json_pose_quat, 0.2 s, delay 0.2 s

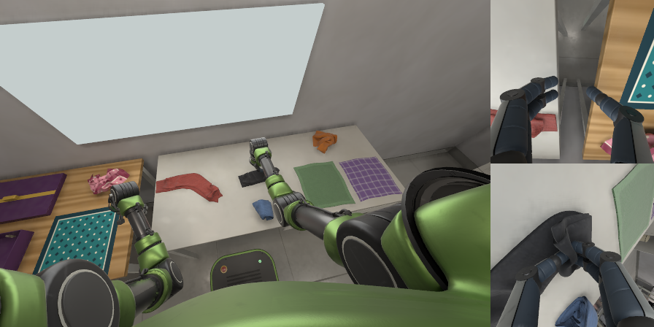R 564 -238 839, -25 -53 -81, -34 -73 58, 0, tips 0 -11 145, 12 5 147, -12 6 147. L 440 455 882, 0 0 -100, 3 100 0, 42, tips 0 30 145, 12 -29 147, -12 -29 147. Base. Head -11 57. Camera 103 -12 1700, 53 -10 -84, -19 -98 0
{"right": {"position": [0.564, -0.238, 0.839], "rotation": [0.300, 0.929, -0.207, -0.067], "gripper": 0.000, "thumb": [0.000, -0.011, 0.145], "index": [0.012, 0.005, 0.147], "middle": [-0.012, 0.006, 0.147]}, "left": {"position": [0.440, 0.455, 0.882], "rotation": [0.001, 0.017, 1.000, 0.001], "gripper": 0.042, "thumb": [0.000, 0.030, 0.145], "index": [0.012, -0.029, 0.147], "middle": [-0.012, -0.029, 0.147]}, "base": [0.000, 0.000, 0.000], "head": [-0.188, 0.996]}

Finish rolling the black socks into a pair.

{"right": {"rotation": [0.299, 0.929, -0.207, -0.067], "gripper": 0.021, "thumb": [0.000, -0.021, 0.145], "index": [0.012, 0.020, 0.147], "middle": [-0.012, 0.020, 0.146]}}
